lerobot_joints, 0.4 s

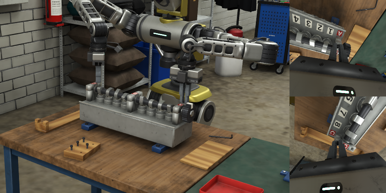R joints 124 26 -123 110 -64 67 113, 391 -91 180, 0 0 -100, 69 73 0, 8. L joints 101 79 -93 125 96 -95 -119, 337 315 181, 0 0 -100, -24 97 0, 8. Torso joints 395. Base. Camera 1695 1294 738, -72 -62 -31, -66 75 4
{"right_j1.pos": 124.3, "right_j2.pos": 25.5, "right_j3.pos": -122.5, "right_j4.pos": 110.0, "right_j5.pos": -64.4, "right_j6.pos": 66.8, "right_j7.pos": 113.5, "right_grip.pos": 8, "left_j1.pos": 100.6, "left_j2.pos": 78.8, "left_j3.pos": -92.8, "left_j4.pos": 125.2, "left_j5.pos": 96.3, "left_j6.pos": -95.2, "left_j7.pos": -119.2, "left_grip.pos": 7, "t1.pos": 395.2, "forward.pos": 0.0, "left.pos": 0.0, "turn_left.pos": 0.0}

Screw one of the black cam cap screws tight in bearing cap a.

{"right_j1.pos": 129.9, "right_j2.pos": 21.7, "right_j3.pos": -129.4, "right_j4.pos": 109.4, "right_j5.pos": -58.0, "right_j6.pos": 61.5, "right_j7.pos": 156.4, "right_grip.pos": 21, "left_j1.pos": 103.0, "left_j2.pos": 78.8, "left_j3.pos": -95.0, "left_j4.pos": 124.9, "left_j5.pos": 96.6, "left_j6.pos": -95.0, "left_j7.pos": -166.4, "left_grip.pos": 17, "t1.pos": 394.8, "forward.pos": -0.2, "left.pos": 0.0, "turn_left.pos": 0.0}
